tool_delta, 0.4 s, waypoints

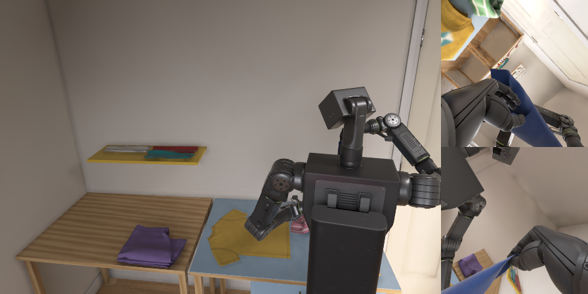R 502 484 1280, -69 72 11, -72 -67 -16, 0, tips 8 35 104, 15 39 104, 3 41 106, -11 38 102, -24 40 92. L 462 766 1317, 49 -86 -13, -85 -50 17, 18, tips 13 -24 104, 20 -54 105, 5 -55 105, -8 -34 56, -18 -33 50. Base. Camera 1906, -2 36 93, 100 5 0

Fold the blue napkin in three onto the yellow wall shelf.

R500500500t506517493i502492496m501494496r500500500l500500500 L503498518505489512501t500500500i500500500m500500500l500500500 B500500500
